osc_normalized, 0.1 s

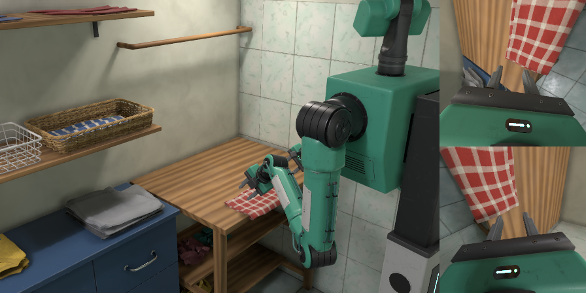R 568 -180 93, 65 10 -75, 75 11 66, 45. L 526 102 93, 64 9 -76, -75 -12 -65, 45. Base. Camera -572 1099 894, 73 -57 -38, -62 -78 0

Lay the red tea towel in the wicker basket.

[-0.048, -0.008, -0.010, 0.014, -0.085, 0.001, 0.11, -0.049, -0.003, -0.009, 0.015, -0.103, 0.000, 0.11, 0.000, 0.000, 0.000]
